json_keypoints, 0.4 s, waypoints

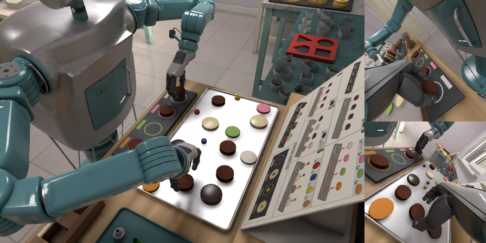R 536 -168 843, 0 0 -100, 1 100 0, 58, tips 15 10 125, 22 83 125, 4 84 125. L 354 130 848, 1 0 -100, 0 100 0, 39, tips 15 -19 125, 21 -73 125, 4 -73 125. Base. Camera 740 -489 1403, -37 61 -70, 88 47 -6
{"right": {"points": [536.0, -167.6, 962.6, 535.9, -206.5, 842.5, 536.3, -128.6, 842.6], "thumb": [15.3, 10.4, 124.7], "index": [21.6, 82.8, 125.2], "middle": [4.4, 83.6, 125.3]}, "left": {"points": [353.3, 130.0, 967.9, 354.1, 159.5, 847.9, 354.1, 100.3, 847.9], "thumb": [15.2, -19.0, 124.6], "index": [20.9, -72.9, 125.0], "middle": [4.0, -73.4, 125.5]}, "base": [0.0, 0.0, 0.000]}

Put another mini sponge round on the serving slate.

{"right": {"points": [535.4, -168.1, 937.6, 535.2, -207.2, 817.5, 535.6, -128.8, 817.6], "thumb": [15.4, 10.1, 124.7], "index": [21.5, 83.0, 125.2], "middle": [4.4, 83.7, 125.2]}, "left": {"points": [353.4, 130.9, 948.2, 354.1, 152.7, 828.2, 354.1, 108.9, 828.2], "thumb": [15.1, -23.6, 124.1], "index": [20.9, -70.0, 125.0], "middle": [4.1, -72.2, 125.3]}, "base": [-0.2, 0.0, 0.000]}
